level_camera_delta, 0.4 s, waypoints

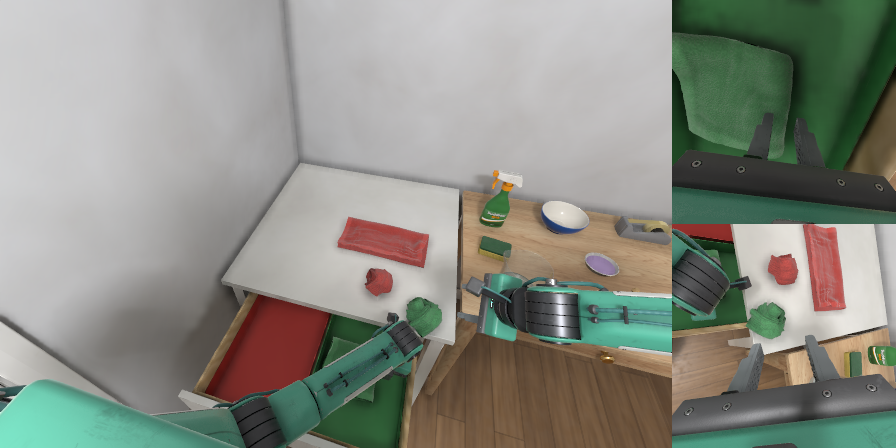R 277 588 368, -22 78 58, 24 -54 81, 50. L 113 902 344, -18 98 5, 94 19 -27, 26. Base. Head 16 44. Camera 1586, 0 70 72, 100 0 0

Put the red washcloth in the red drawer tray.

R500500500 L499451500496500487500 B500500500 E501500
